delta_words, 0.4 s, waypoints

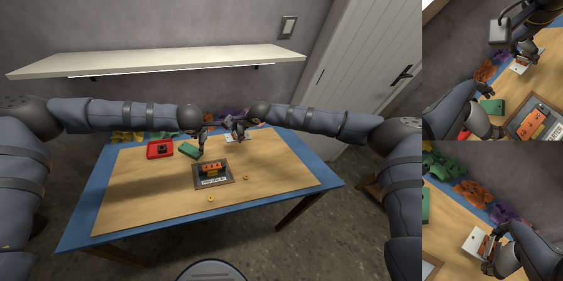R 128 451 512, 0 100 1, -20 -1 98, 53, tips 15 13 125, 23 80 125, 6 81 125, -10 43 56, -22 41 51. L -35 407 413, 1 100 0, -6 0 -100, 70, tips 15 -4 125, 23 -89 126, 6 -89 126, -10 -40 66, -21 -39 59. Base. Head -2 43. Camera 565, 0 69 73, 100 0 0

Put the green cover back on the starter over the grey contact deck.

R left 80 up 22 near 93 close 14t501523497i499488498m500490497r500500500l500500500 L left 70 down 88 away 80 cw 28t500500500i500500500m500500500r500500500l500500501 B500500500
